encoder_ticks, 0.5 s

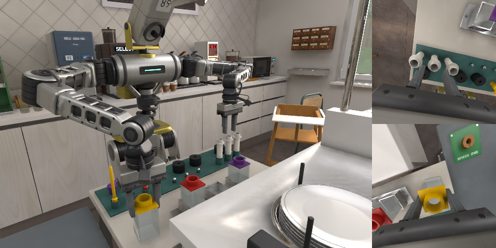R joints 87 43 -105 81 -89 73 -136, 508 -259 904, 0 0 -100, -10 -99 0, 56. L joints 75 69 -85 132 80 -87 64, 318 245 953, 0 0 -100, 1 -100 0, 44. Torso joints 460. Base. Camera 977 -457 1279, -78 56 -30, 59 81 -2
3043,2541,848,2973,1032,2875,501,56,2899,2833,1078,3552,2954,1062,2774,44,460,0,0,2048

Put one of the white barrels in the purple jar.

3168,2525,890,3028,1099,3006,541,50,2933,2835,1046,3553,2963,1070,2775,44,458,0,0,2048
